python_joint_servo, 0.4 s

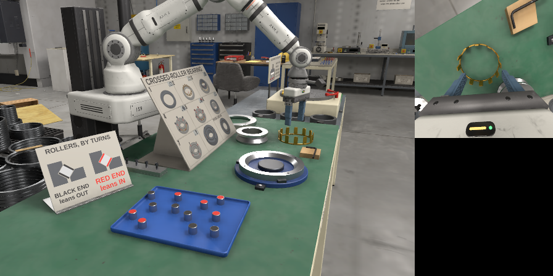R joints -27 54 80 0 46 36, 627 290 80, -1 0 -100, -16 -99 0, 82. Torso joints 603. Base. Camera 1012 -834 389, -54 78 -31, 83 56 -1
arm.servo_j([-0.471, 0.951, 1.392, 0.004, 0.809, 0.625])
arm.gripper.move(0.082)
torso.move(0.603)
base.move(0.000, 0.000, 0.000)

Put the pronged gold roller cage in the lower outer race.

arm.servo_j([-0.476, 0.986, 1.371, 0.001, 0.788, 0.639])
